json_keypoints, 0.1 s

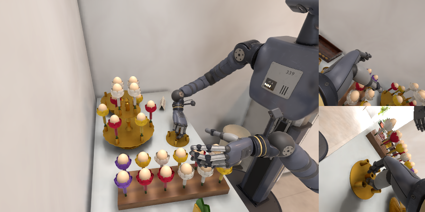R 408 -241 26, 28 12 -95, 13 98 16, 13, tips 16 31 124, 23 58 125, 6 60 125, -10 40 64, -21 39 58. L 547 89 326, 54 -83 -16, -84 -53 -10, 96, tips 15 12 123, 21 -106 124, 4 -106 125, -13 -107 122, -28 -104 102. Base. Camera 840 390 691, -37 -76 -53, -91 42 3
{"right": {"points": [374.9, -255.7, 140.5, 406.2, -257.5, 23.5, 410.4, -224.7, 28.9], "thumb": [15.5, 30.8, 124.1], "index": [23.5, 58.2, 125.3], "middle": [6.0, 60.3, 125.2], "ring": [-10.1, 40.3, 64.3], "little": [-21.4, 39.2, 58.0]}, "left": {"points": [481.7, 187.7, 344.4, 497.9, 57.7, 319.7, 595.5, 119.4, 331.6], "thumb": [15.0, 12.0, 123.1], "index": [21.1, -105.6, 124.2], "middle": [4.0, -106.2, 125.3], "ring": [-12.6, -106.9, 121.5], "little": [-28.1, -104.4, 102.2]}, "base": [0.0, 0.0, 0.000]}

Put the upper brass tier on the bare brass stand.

{"right": {"points": [375.0, -255.8, 140.6, 407.1, -250.9, 24.7, 409.7, -231.3, 28.0], "thumb": [17.5, 57.8, 114.1], "index": [21.4, 44.1, 119.6], "middle": [5.2, 47.2, 119.4], "ring": [-10.1, 40.3, 61.3], "little": [-20.4, 40.2, 55.0]}, "left": {"points": [481.6, 187.7, 344.6, 497.8, 57.7, 320.0, 595.3, 119.3, 331.9]}}
